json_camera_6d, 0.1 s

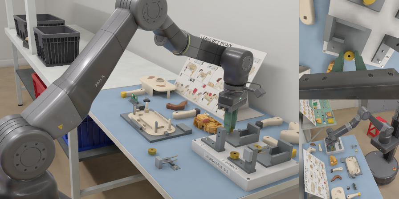R 264 90 1128, -3 94 35, -63 25 -73, 25. Base. Camera 545, 3 -93 -36
{"arm": {"position": [0.264, 0.090, 1.128], "rotation": [0.773, 0.246, -0.584, -0.633, 0.254, -0.731], "gripper": 0.025}, "base": [0.000, 0.000, 0.000]}

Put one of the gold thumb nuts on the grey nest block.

{"arm": {"position": [0.263, 0.094, 1.130], "rotation": [0.773, 0.246, -0.584, -0.633, 0.254, -0.731], "gripper": 0.016}, "base": [0.000, 0.000, 0.000]}
